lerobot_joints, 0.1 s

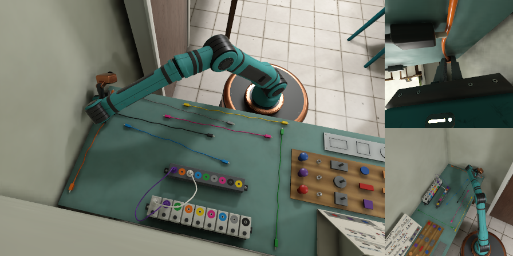R joints 30 39 67 -48 95 115, 749 -596 17, -61 -50 -62, 64 -77 0, 12. Camera 1043 87 1002, -35 -23 -91, -59 81 2
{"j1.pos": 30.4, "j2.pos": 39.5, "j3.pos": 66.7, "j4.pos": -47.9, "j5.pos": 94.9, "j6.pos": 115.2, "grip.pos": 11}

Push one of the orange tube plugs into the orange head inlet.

{"j1.pos": 30.2, "j2.pos": 38.9, "j3.pos": 66.5, "j4.pos": -46.9, "j5.pos": 95.0, "j6.pos": 115.0, "grip.pos": 1}
